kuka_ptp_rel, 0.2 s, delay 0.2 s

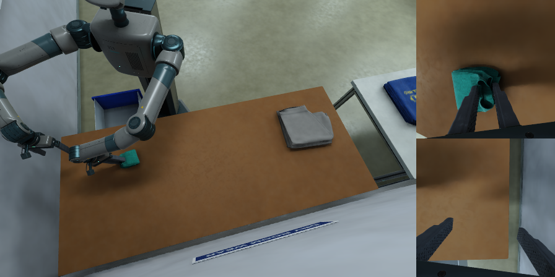R joints 95 45 -97 96 -87 86 -143, 637 -276 983, 0 0 -100, 24 -97 0, 124. L joints 85 -2 -107 66 95 -99 97, 592 9 861, -22 40 -89, 43 -78 -46, 27. Torso joints 730. Base. Camera 847 528 2034, -39 -4 -92, -18 98 4

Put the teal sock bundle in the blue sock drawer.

R: PTP_REL {A1 0.02, A2 -0.02, A3 0.00, A4 0.04, A5 -0.01, A6 0.02, A7 0.06}
L: PTP_REL {A1 1.72, A2 3.82, A3 2.30, A4 6.81, A5 -0.75, A6 2.96, A7 2.94}
L: GRIP(47.8)
